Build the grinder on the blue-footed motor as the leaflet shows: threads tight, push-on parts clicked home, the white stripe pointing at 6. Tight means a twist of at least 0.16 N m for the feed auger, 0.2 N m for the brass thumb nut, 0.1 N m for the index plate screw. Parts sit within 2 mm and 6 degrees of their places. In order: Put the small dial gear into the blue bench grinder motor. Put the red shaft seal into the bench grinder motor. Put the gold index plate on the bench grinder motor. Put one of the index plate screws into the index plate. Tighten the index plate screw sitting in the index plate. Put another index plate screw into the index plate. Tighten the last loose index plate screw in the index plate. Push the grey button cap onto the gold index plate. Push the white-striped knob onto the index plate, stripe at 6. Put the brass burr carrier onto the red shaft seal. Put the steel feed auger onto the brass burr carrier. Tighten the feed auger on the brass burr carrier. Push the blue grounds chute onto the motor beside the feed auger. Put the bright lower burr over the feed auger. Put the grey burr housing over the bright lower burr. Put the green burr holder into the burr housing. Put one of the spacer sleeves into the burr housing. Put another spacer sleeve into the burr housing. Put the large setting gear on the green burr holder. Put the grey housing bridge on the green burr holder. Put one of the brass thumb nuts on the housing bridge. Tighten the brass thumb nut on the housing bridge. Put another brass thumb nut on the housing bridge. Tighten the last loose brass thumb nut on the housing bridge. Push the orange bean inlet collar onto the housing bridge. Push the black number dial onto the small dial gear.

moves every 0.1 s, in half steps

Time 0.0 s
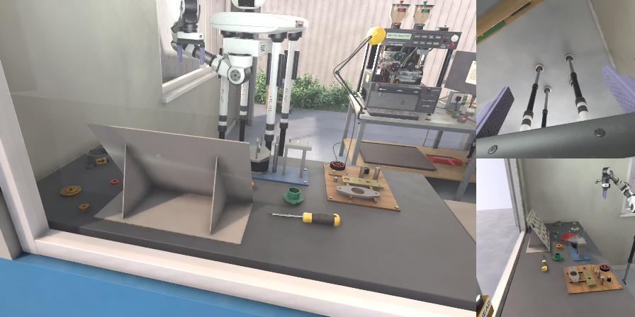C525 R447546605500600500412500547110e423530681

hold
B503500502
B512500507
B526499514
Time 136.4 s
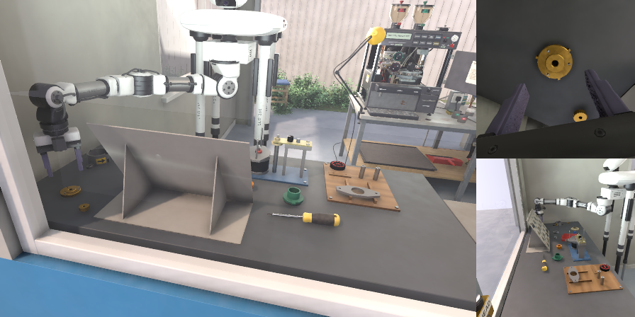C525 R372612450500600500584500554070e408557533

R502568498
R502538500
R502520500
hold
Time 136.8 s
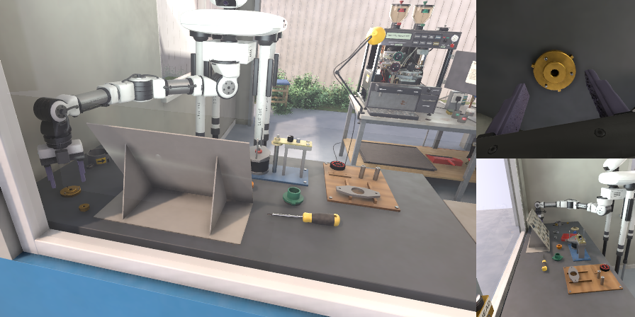C525 R372619450500600500584500554070e408562534

hold
hold
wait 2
R498514502
R497528505
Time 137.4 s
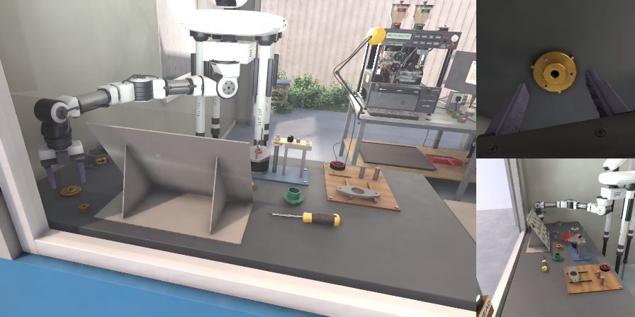C525 R372621450500600500584500554070e407562534

R497536507
R498532502
R498524500
R500514500
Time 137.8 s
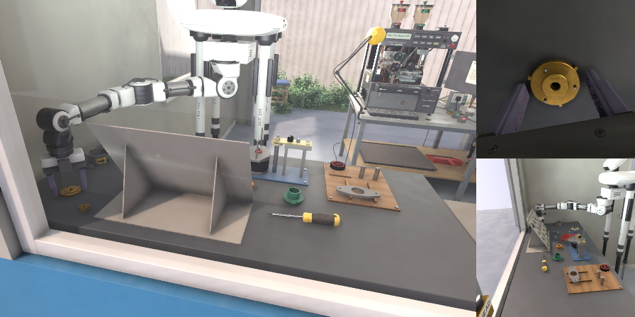C525 R372627451500600500584500554070e407565534

hold
hold
hold
R500500500500500500470
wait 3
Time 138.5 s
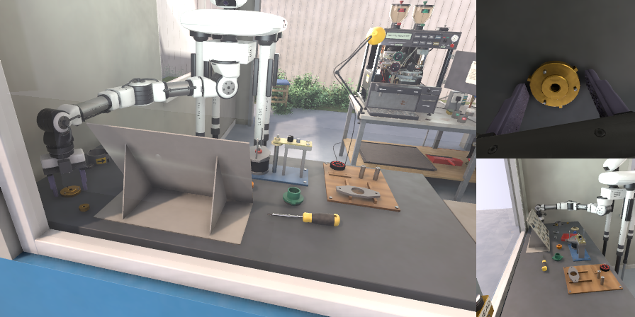C525 R372627451500600500584500554070e407566534

hold
hold
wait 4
R500478500
R500450500
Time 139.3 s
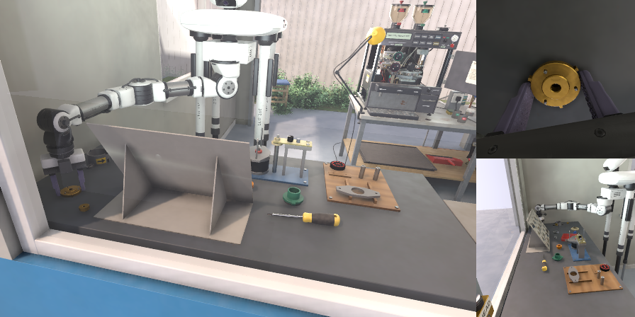C525 R372627451500600500584500554057e407565535

R500412498
R500386500
R504366501
R511360504
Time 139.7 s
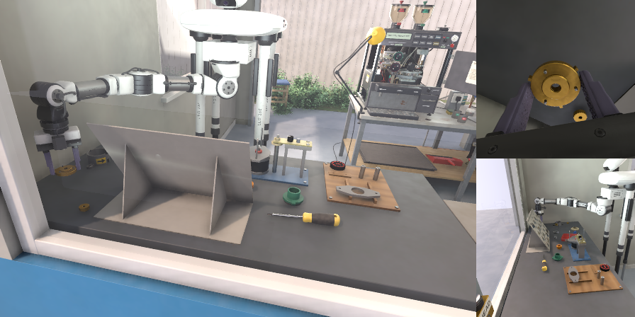C525 R372608451500600500584500554057e408554534

R534370510500494500500
R560388517500490500500
R591422530502486500500
R615454537502484500500
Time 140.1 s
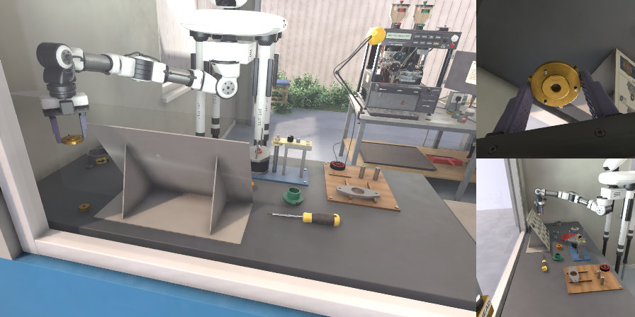C525 R383582454499600500581501559057e407543540

R630484542500480498500e473496560
R636500543500480498500e477506551
R636506543502480498500e485502539
R636506543502478498500e496476531
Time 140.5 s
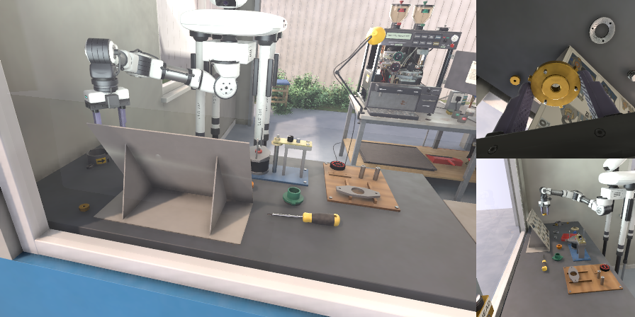C525 R410581463499600500572501570057e403542551

R636508543500478498500e501470524
R639508545500480498500
R638508543500480498500
R638508543502480498500
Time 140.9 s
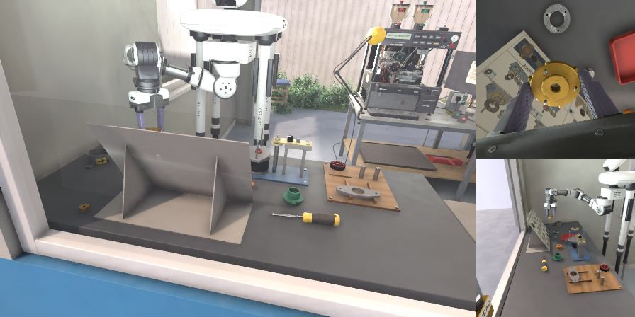C525 R438582472499600499561501580057e403537555

R638508543502480498500
R638508543500480498500
R638508543500478498500e519498452
R638508543500478500500e523504439
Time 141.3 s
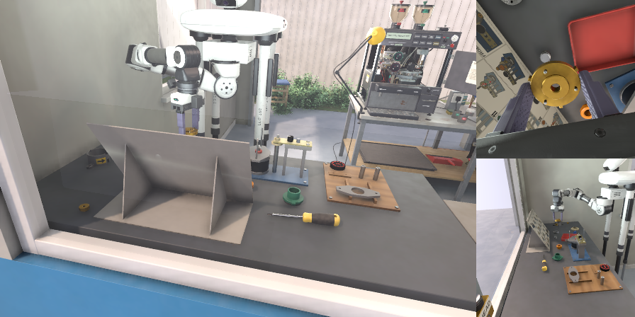C525 R465584481499600500548501587057e406535548

R640506543502478498500
R640506543502480498500
R638506543500480498500
R638508543500480498500
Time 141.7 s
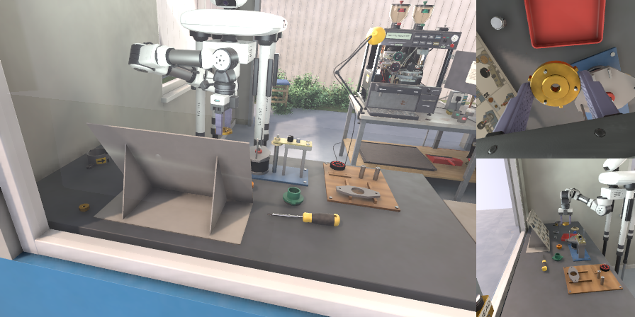C525 R493585489499600500535500594057e414533533

R634508542500480498500e573492411
R626508539502482498500e579500412
R600520532502484498500
R569536521500490498500
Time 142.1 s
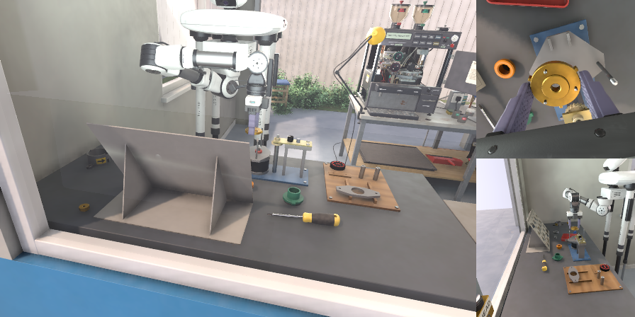C525 R517588497500600500523500597057e429531516

R535550512
R513550504500498498500
R502536500
R500520500
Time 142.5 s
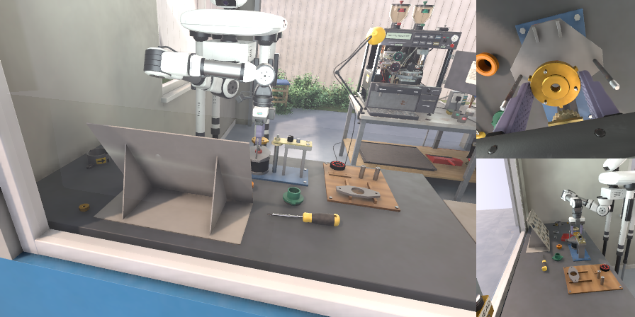C525 R522597498500600500520500598057e432534512

hold
hold
hold
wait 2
R500502502
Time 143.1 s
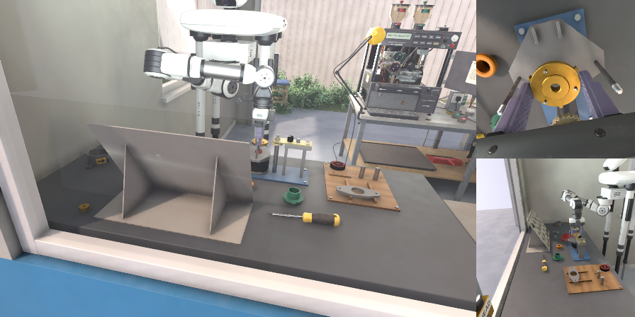C525 R522598499500600500520500598057e432535512

R498506502
R498510502
R500510500
R500510500
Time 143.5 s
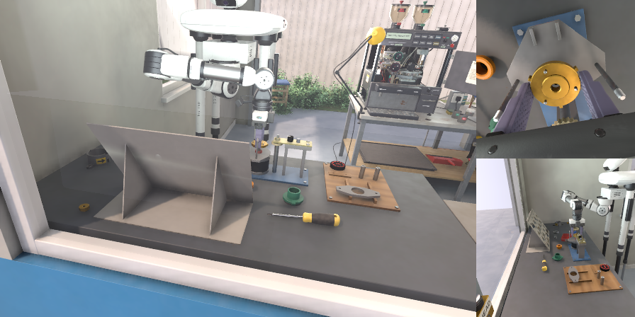C525 R522600499500600500520500598057e432536512

R500510500
R500510500
R500510500
R500510500
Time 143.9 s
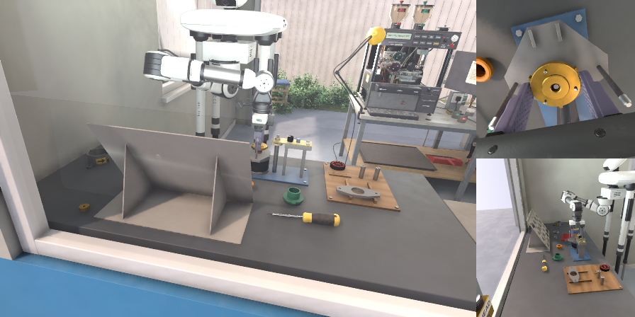C525 R522603499500600500520500598057e432537511

R500510500
R500510500
R500510500
R500508500
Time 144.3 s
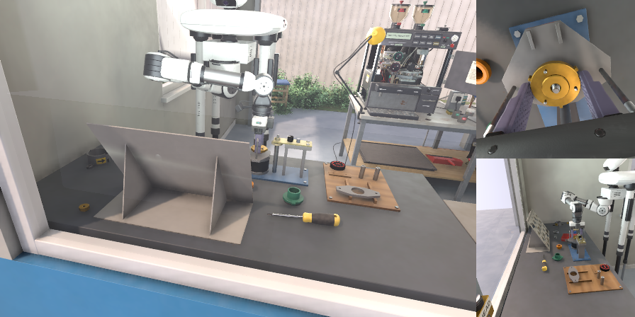C525 R522605499500600500520500598057e432538511

R500506500
hold
hold
R500502500500502500510
R500500500500502500507
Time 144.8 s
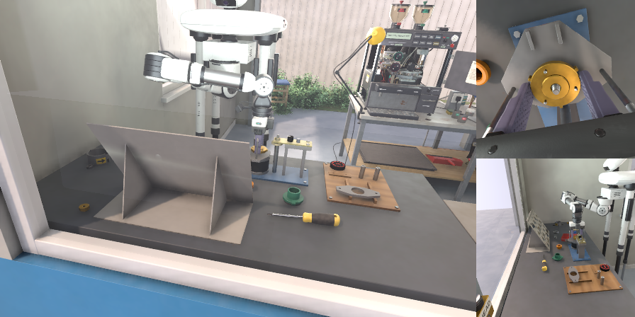C525 R522605499500600500521500598057e432538511

hold
hold
hold
hold
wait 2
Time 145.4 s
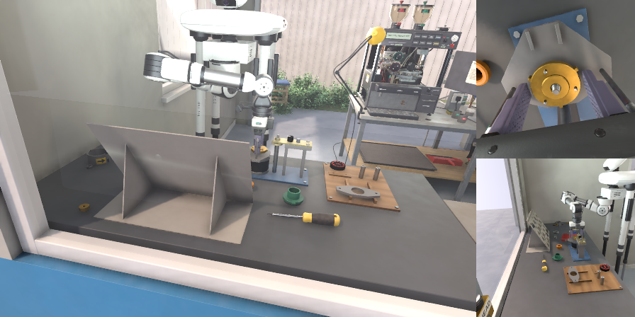C525 R522605499500600500521500598064e432538511

R500478500
R500452500
R498422500500498500500
R494410499500496500500
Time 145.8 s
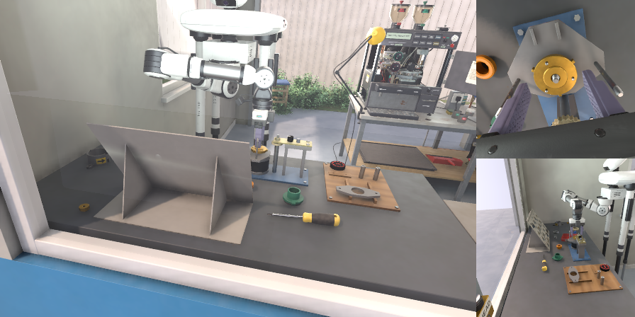C525 R522597499500600500521500598064e432534512

R478424490500486500500
R457454480500474502500
R429496467500456502500
R407528459500442500500
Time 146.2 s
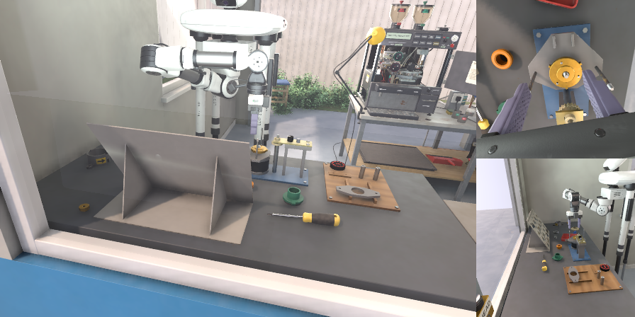C525 R514586495500600499503501600064e426534518

R389548452500434500500
R382554447500430502473
R382556447500428502500
R382554447500428502500
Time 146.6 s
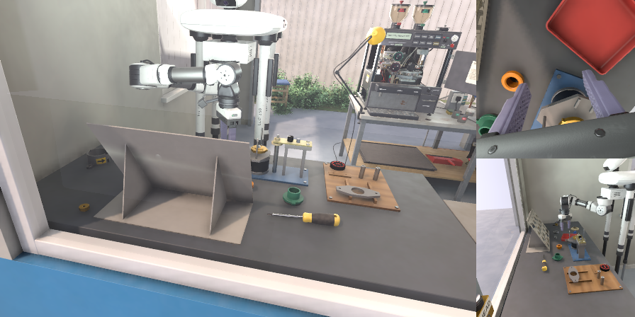C525 R491597485500600500456500590064e412550528

R382554447500428500500
R384554449498428500500
R398550454498436502500
R418546463498448502500
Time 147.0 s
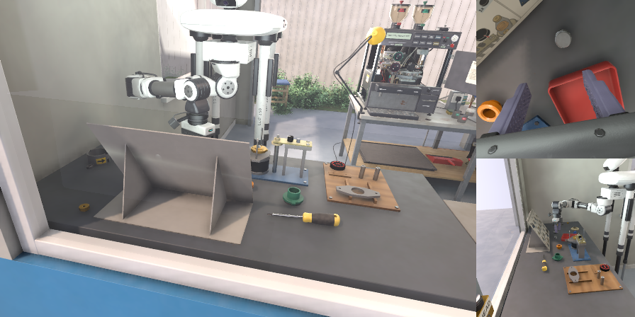C525 R468607475501600500419500559064e405561539

R448544475498468502500
R475544488500486500500
R493532495500496500500
R500520498
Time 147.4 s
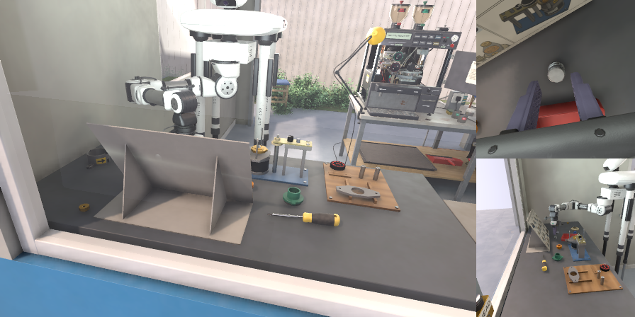C525 R461616471501600501411500546037e404566541

hold
hold
hold
R500516502
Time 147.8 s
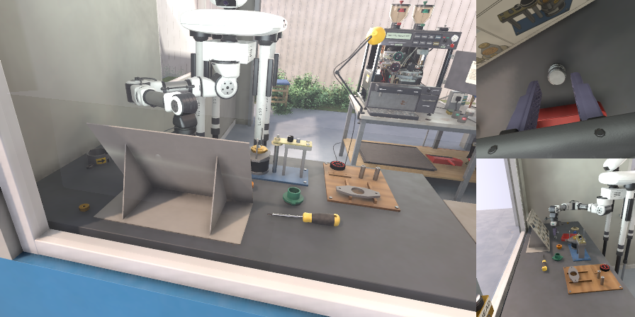C525 R461617471501600500411500546037e404566541

R501532504
R501542504
R498538502
R498528500
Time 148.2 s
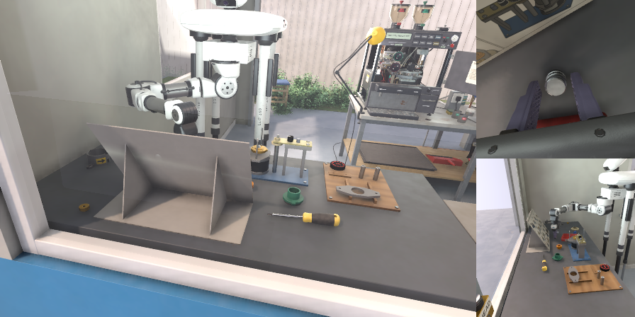C525 R461625472501600500411500546037e403570542

R500514500e502516500
R500506500e502512500
Re500500500
hold
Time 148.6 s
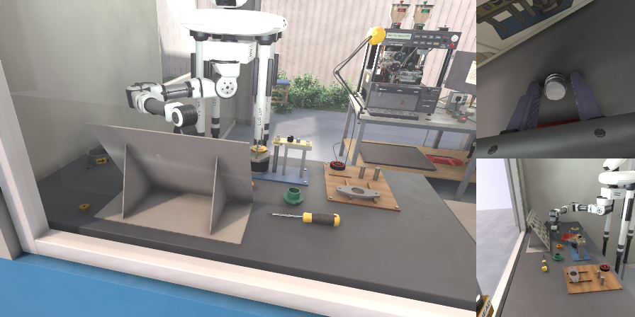C525 R461626472500600500411500546037e403571542

R500500500500500502471
hold
hold
hold
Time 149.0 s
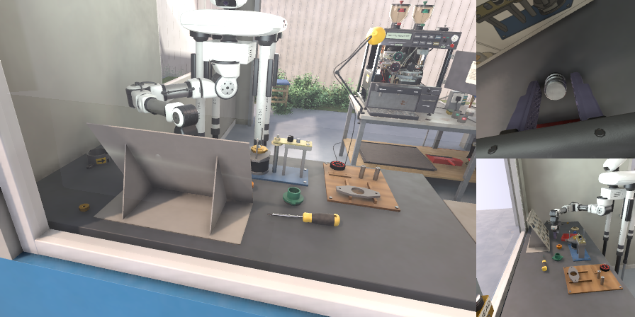C525 R461626472500600500411500546032e404571542

hold
hold
hold
hold
R502476502
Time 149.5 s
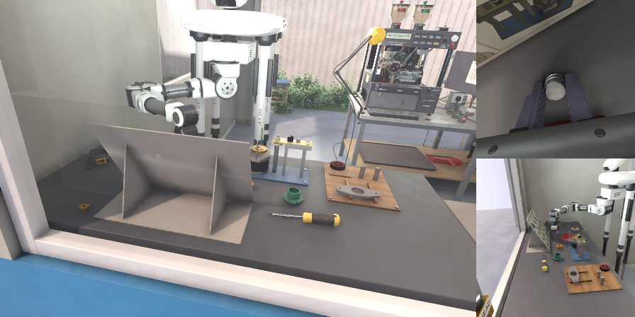C525 R461626472500600500411500546024e404571542

R509454504500494498500
R533438514500474500500
R562436527500452500500
R593442539500428500500e517478462
